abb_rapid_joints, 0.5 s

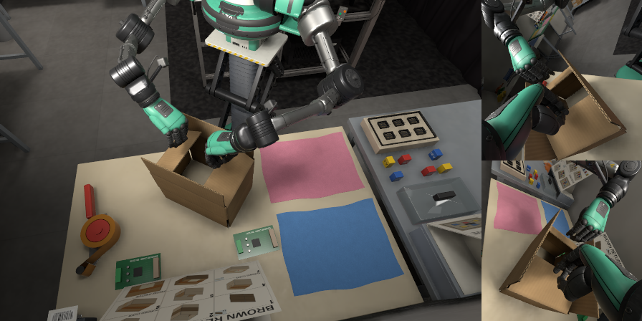R joints 67 10 -51 74 75 -80 -39, 521 72 1069, 7 0 -100, 3 100 0, 0, tips 11 37 119, 25 53 126, 4 49 125, -13 51 122, -27 53 109. L joints 60 48 -43 84 -83 88 119, 515 224 1064, 6 1 -100, -5 100 1, 0, tips 10 -43 121, 21 -50 125, 3 -51 126, -13 -51 121, -27 -53 109. Torso joints 342. Base. Camera 835 454 1711, -45 -25 -86, -49 87 0
T_ROB_R: MoveAbsJ [67.1,9.8,-51.3,73.5,74.9,-80.5,-39.5], vmax, fine, tool0;
T_ROB_R: g_MoveTo 0.0;
T_ROB_R: Set_thumb [11.1,36.9,119.3];
T_ROB_R: Set_index [25.3,53.1,126.2];
T_ROB_R: Set_middle [4.0,49.4,124.8];
T_ROB_R: Set_ring [-12.8,50.8,121.8];
T_ROB_R: Set_little [-27.1,53.1,109.1];
T_ROB_L: MoveAbsJ [60.1,48.1,-43.0,83.6,-83.3,87.5,118.7], vmax, fine, tool0;
T_ROB_L: g_MoveTo 0.0;
T_ROB_L: Set_thumb [10.3,-43.1,120.6];
T_ROB_L: Set_index [21.3,-50.2,124.8];
T_ROB_L: Set_middle [3.1,-50.9,126.2];
T_ROB_L: Set_ring [-13.0,-51.3,121.4];
T_ROB_L: Set_little [-27.3,-52.8,109.3];
Set_torso [342.2];
Set_base [0.0,0.0,0.0];

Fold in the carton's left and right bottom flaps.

T_ROB_R: MoveAbsJ [66.5,14.8,-50.4,88.7,66.8,-81.6,-11.6], vmax, fine, tool0;
T_ROB_R: Set_thumb [13.0,35.1,121.1];
T_ROB_R: Set_index [21.7,47.6,124.3];
T_ROB_R: Set_middle [4.0,48.1,124.0];
T_ROB_R: Set_little [-27.2,53.0,109.1];
T_ROB_L: MoveAbsJ [64.9,42.7,-44.7,78.8,-85.2,88.9,120.3], vmax, fine, tool0;
T_ROB_L: Set_thumb [8.4,-42.8,120.6];
T_ROB_L: Set_index [21.2,-49.8,124.7];
T_ROB_L: Set_middle [3.7,-49.6,125.6];
T_ROB_L: Set_little [-27.4,-52.7,109.3];
Set_base [0.1,0.2,0.0];
